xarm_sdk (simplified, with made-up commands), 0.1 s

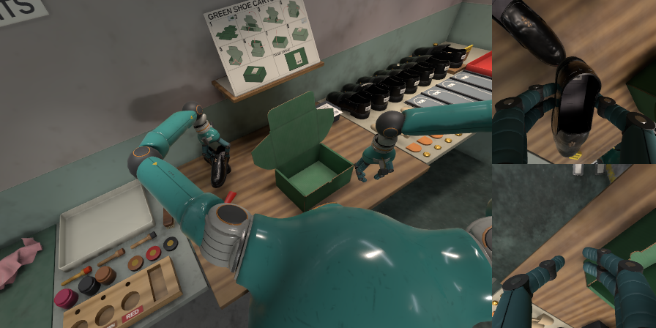R 418 -142 160, 10 0 -100, -4 100 -1, 24, tips 0 -21 145, 12 20 147, -12 20 146. L 518 425 145, 1 -25 -97, 4 -97 25, 43, tips 0 30 144, 12 -29 146, -12 -31 146. Base. Camera -192 92 824, 68 22 -70, 17 -97 -14
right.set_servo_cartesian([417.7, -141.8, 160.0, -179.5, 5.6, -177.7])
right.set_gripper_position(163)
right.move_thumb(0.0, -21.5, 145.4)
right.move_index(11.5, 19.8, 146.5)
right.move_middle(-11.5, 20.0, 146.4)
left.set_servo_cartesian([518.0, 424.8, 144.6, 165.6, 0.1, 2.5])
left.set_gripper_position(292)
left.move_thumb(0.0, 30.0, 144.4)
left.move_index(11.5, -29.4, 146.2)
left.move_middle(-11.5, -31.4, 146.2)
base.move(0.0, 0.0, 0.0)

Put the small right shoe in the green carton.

right.set_servo_cartesian([416.6, -142.1, 160.7, -179.5, 5.7, -177.7])
right.set_gripper_position(165)
right.move_thumb(0.0, -21.6, 145.4)
right.move_index(11.5, 19.9, 146.4)
right.move_middle(-11.5, 19.5, 146.3)
left.set_servo_cartesian([478.9, 397.8, 162.7, 165.5, 0.2, 1.6])
left.set_gripper_position(193)
left.move_thumb(0.0, 8.0, 137.6)
left.move_index(11.5, -11.4, 141.2)
left.move_middle(-11.5, -11.2, 140.6)
base.move(0.1, 0.0, 0.0)
